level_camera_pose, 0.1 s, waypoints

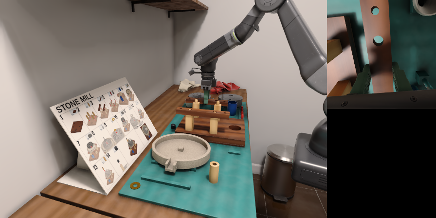R 222 351 1062, 0 100 0, 33 0 94, 35. Camera 1258, -1 35 94, 100 2 0
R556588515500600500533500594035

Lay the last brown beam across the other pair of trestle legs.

R553575503500600499533501594000
